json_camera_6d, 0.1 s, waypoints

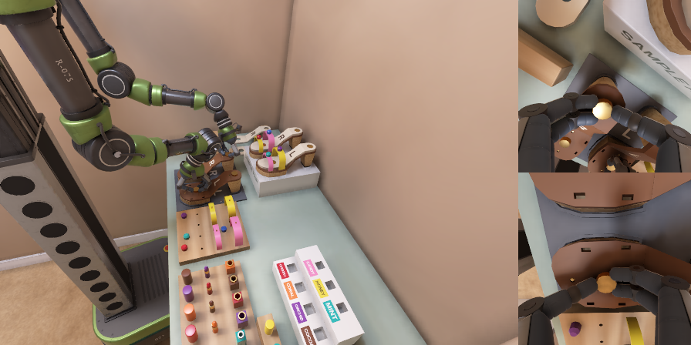R -254 75 982, -4 76 64, 93 -20 30, 14, tips 0 -16 127, 12 15 129, -12 15 129. L -138 -72 1081, -6 75 65, 72 48 -49, 14, tips 0 16 127, 12 -16 130, -12 -14 129. Base. Camera 1539, 5 -76 -64
{"right": {"position": [-0.254, 0.075, 0.982], "rotation": [-0.363, -0.613, 0.701, 0.931, -0.204, 0.304], "gripper": 0.014, "thumb": [0.000, -0.016, 0.127], "index": [0.012, 0.015, 0.129], "middle": [-0.012, 0.015, 0.129]}, "left": {"position": [-0.138, -0.072, 1.081], "rotation": [0.686, -0.447, 0.574, 0.725, 0.482, -0.492], "gripper": 0.014, "thumb": [0.000, 0.016, 0.127], "index": [0.012, -0.016, 0.130], "middle": [-0.012, -0.014, 0.129]}, "base": [0.000, 0.000, 0.000]}

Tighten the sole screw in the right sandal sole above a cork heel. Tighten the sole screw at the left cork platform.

{"right": {"position": [-0.254, 0.074, 0.983], "rotation": [0.443, -0.563, 0.698, 0.896, 0.318, -0.311], "gripper": 0.000, "thumb": [0.000, -0.005, 0.120], "index": [0.012, 0.007, 0.125], "middle": [-0.012, 0.006, 0.125]}, "left": {"position": [-0.138, -0.072, 1.081], "rotation": [0.999, 0.048, 0.013, -0.021, 0.648, -0.761], "gripper": 0.000, "thumb": [0.000, 0.005, 0.120], "index": [0.012, -0.005, 0.125], "middle": [-0.012, -0.006, 0.125]}, "base": [0.000, 0.000, 0.000]}
